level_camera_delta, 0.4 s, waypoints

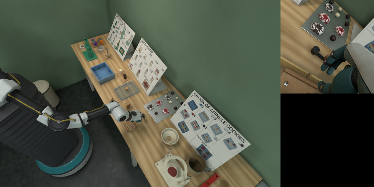R -35 995 519, -1 100 0, 86 0 52, 19, tips 15 29 124, 24 64 125, 6 64 126, -10 40 66, -22 39 60. Base. Camera 1072, 0 80 60, 100 0 0

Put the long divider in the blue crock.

R501537500499499499499t500500500i500500500m500500500r500500500l500500500 B500500500
